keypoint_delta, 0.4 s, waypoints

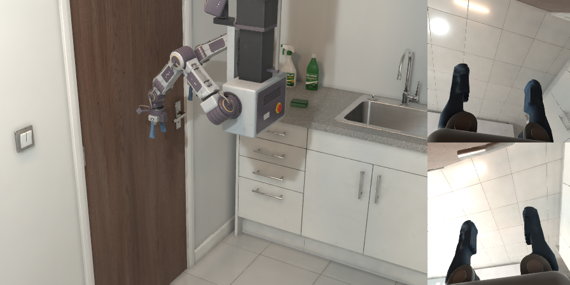R -94 1032 2961, -3 100 -1, 54 2 84, 60. L -249 1081 2603, 0 100 0, 52 0 85, 72. Base. Camera 2184, 0 40 92, 100 0 0

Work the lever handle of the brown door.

R551558500413462516417499469 L500500500
